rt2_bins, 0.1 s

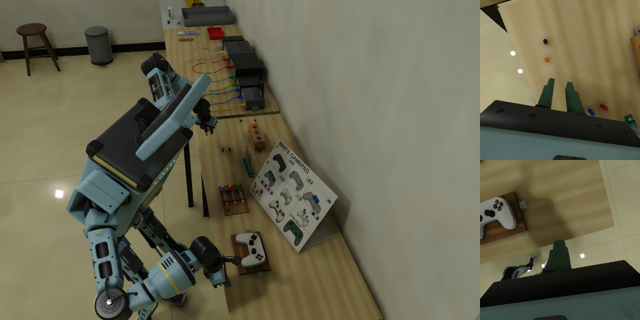R 512 -215 124, 31 17 -93, 49 -87 0, 0. L 30 642 73, 0 36 -93, 100 3 1, 23. Base. Camera 834 -958 1364, -28 72 -64, 93 38 2

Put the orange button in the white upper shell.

0 128 128 128 128 128 128 255 121 138 123 129 128 136 202 128 128 128
